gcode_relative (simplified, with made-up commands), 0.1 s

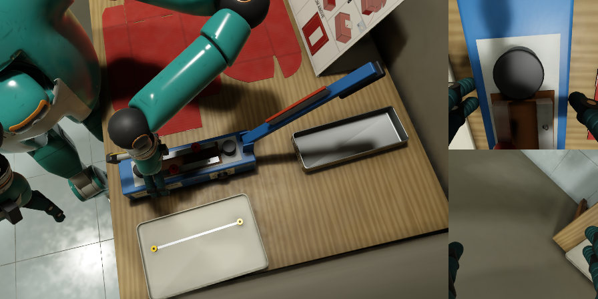R 391 -91 285, 20 -43 -88, -27 84 -48, 126, tips 0 -75 146, 12 74 147, -12 74 147. L 342 157 60, 1 0 -100, -88 48 -1, 98, tips 0 58 146, 12 -57 147, -12 -56 147. Base. Camera 643 172 829, -30 17 -94, 58 81 -5

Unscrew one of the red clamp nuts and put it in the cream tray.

T2 G91 G1 X0.0 Y0.0 Z8.0 A0.0 B0.0 C0.0 S92.1
T2 M100 (thumb) 0.0 -5.7 0.1
T2 M100 (index) 0.0 3.8 0.0
T2 M100 (middle) 0.0 4.9 0.1
